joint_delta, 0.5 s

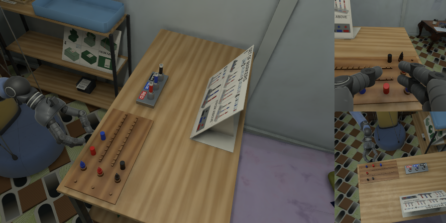R joints -4 24 -18 113 16 -49 111, 777 -297 137, 86 -9 -51, -11 -99 -1, 31, tips 0 -27 176, 15 26 178, -15 26 178. Torso joints 876. Base. Camera 1149 -723 886, -12 64 -76, 96 28 8

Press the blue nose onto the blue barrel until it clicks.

R476553571466307552632499t500500500i500500500m500500499 B500500500
